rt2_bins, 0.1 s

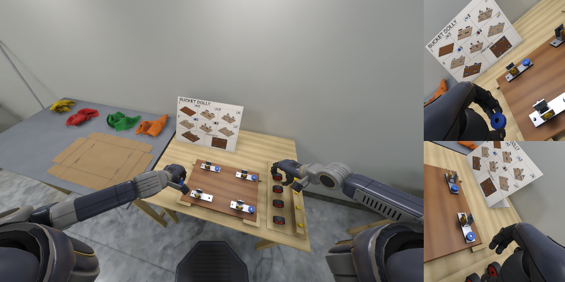R 409 -306 162, 1 0 -100, 91 42 0, 42, tips 15 18 124, 24 75 125, 6 75 125, -10 40 66, -21 39 60. L 394 145 153, 0 0 -100, -96 26 0, 19, tips 15 -27 124, 24 -62 126, 6 -61 125, -10 -40 59, -21 -40 54. Base. Head 0 49. Camera 110 0 758, 66 0 -75, 0 -100 0

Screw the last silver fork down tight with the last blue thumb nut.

0 128 128 128 128 128 128 144 128 128 128 128 128 128 128 128 128 128 128 128 128 128 128 124 110 126 128 128 128 243 128 128 128 128 128 128 128 128 128 128 128 128 128 128 127 128 128 128 128 128
